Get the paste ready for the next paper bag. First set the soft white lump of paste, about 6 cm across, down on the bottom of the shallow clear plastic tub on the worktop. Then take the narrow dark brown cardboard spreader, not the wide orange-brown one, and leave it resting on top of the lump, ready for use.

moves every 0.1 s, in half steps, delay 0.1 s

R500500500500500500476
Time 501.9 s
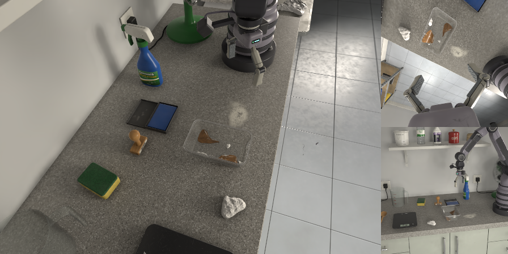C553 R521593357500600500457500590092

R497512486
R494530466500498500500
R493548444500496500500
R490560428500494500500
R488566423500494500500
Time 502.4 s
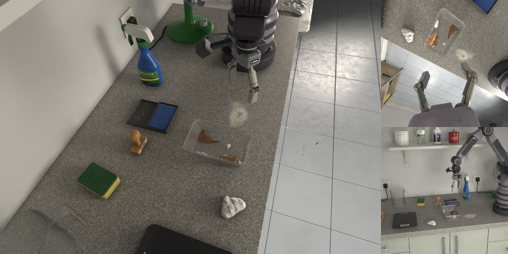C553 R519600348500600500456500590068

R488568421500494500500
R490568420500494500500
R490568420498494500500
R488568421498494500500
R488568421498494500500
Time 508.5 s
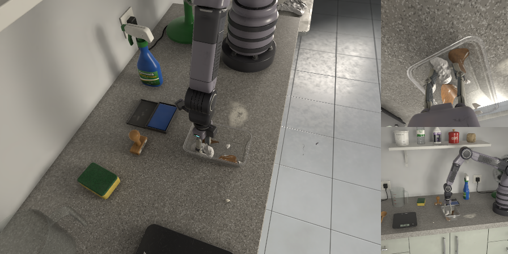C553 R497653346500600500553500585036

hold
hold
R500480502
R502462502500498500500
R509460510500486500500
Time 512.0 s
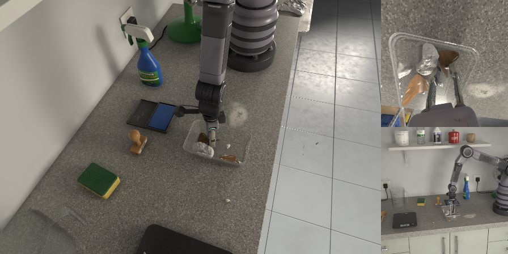C553 R503653352500600500487500599021

hold
hold
R502498500500504500500
R504496498500506500500
R506498498500510500500
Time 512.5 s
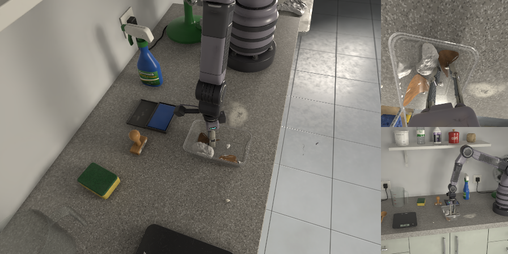C553 R503653352500600500489500599021

R508502498500512500500
R506504498500508500500
R502504498
hold
hold
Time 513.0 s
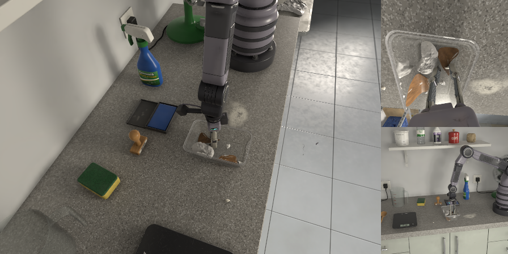C553 R504653352500600500495500600021

R500502500500500500479
hold
hold
hold
R500504502
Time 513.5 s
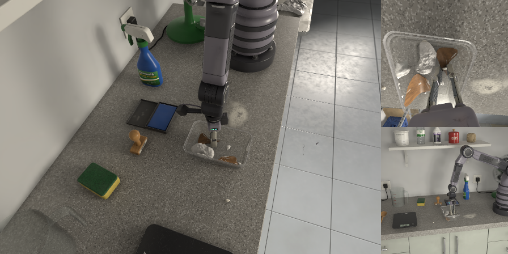C553 R504653351500600500495500600010

hold
hold
hold
R500506502500502498500
R500504504500508498500
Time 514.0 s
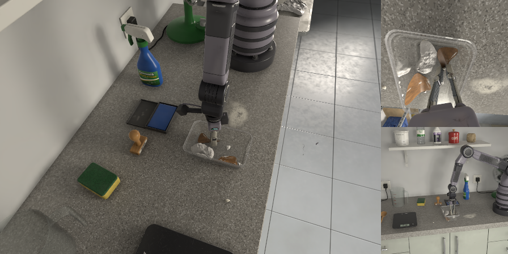C553 R505652351499600500495500600007

R498502504500514500500
R498500506500520500500
R500498506500522498500
R500496504500522498500
R500492504500520500500
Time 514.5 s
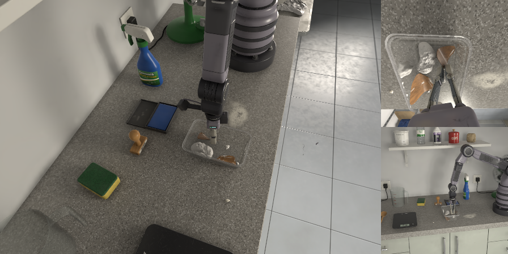C553 R505651352500600500511500599003

R498482502500514500500
R500474500
R500470500
R500470498500498500500
R500480498
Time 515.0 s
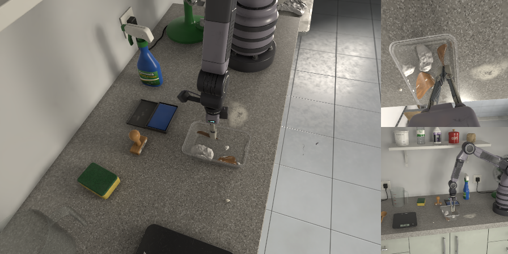C553 R504645352500600500519500598000

R500494500
hold
hold
R499494484506502498500
R498488468514506495500
R496490458522508499500
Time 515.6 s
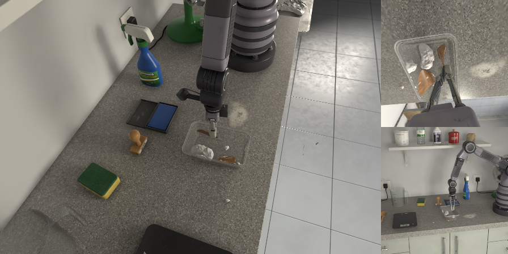C553 R504643351501600502519498598000

R496494456524508503500
R496500462522506505500
R497506476514504507500
R499514490506502506500
R500518500
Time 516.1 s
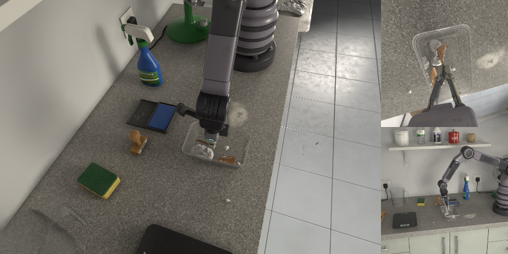C553 R503642341499598521526480595000

R500512502
R500506502
hold
R500500500
hold
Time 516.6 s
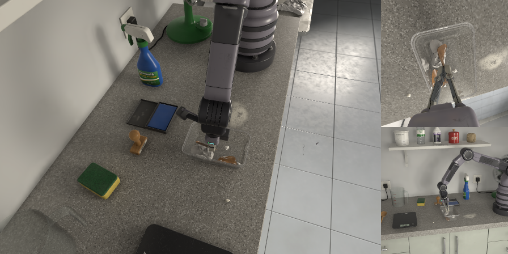C553 R503644341498598521526480594000

R500502498
R500506498500500500510
R500506498502500500508
hold
R500498498
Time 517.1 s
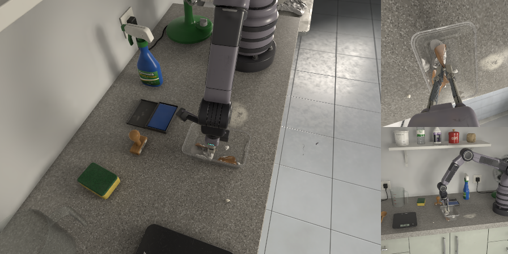C553 R503645341498598522526479594010

R498494496
R498484492
R495474488496502500486
R488482495484508499500
R480498505472514499500
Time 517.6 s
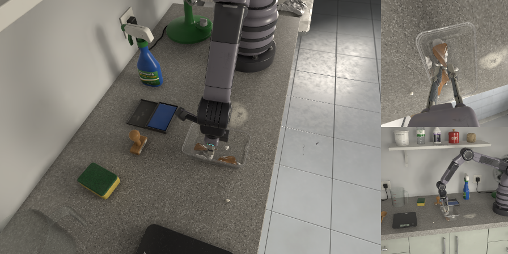C553 R503642339498598521526480594011

R480506509472516499500
R484512509478512499500
R492520506486506501500
R498526502
R500526500
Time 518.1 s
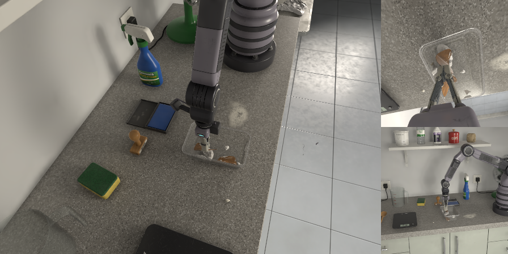C553 R498644341500600500536500593000

R500520500
R500512500
hold
hold
hold
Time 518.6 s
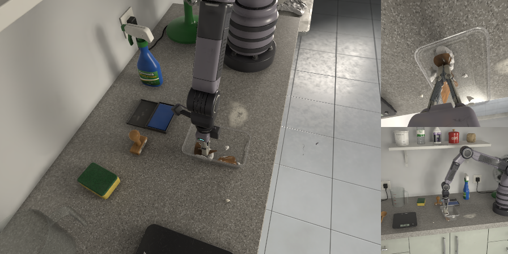C553 R498648341500600500536500593000

R500488500
R500476500
R500460500
R502444500500500500540
R506436498500500500540
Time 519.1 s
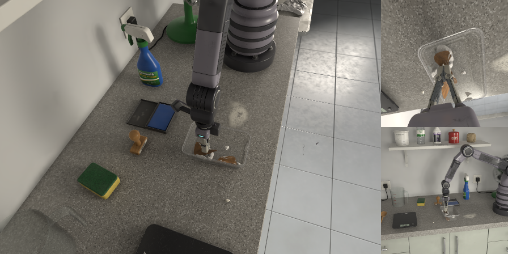C553 R498643341500600500536500593000

R510438497500500500540
R508452500500500498540
R506468500500500498540
R502484500500502500539
hold
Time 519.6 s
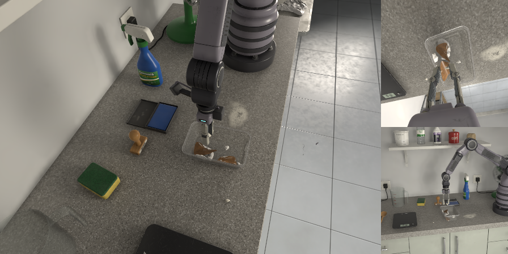C553 R500629341500600500536500593026

hold
hold
hold
hold
hold
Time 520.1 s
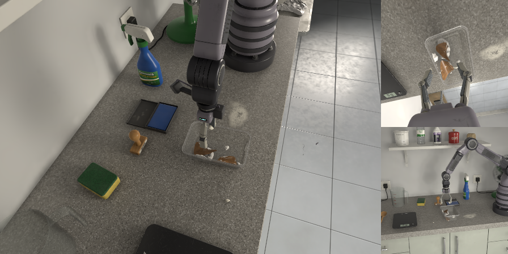C553 R500629341500600500537500593056

hold
hold
hold
hold
hold
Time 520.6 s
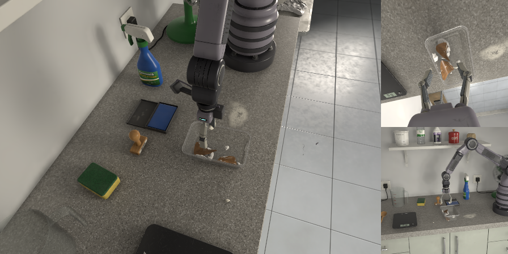C553 R500629341500600500537500593056

hold
hold
hold
hold
hold
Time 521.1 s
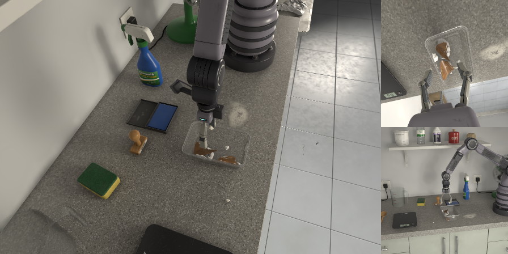C553 R500629341500600500537500593056

done
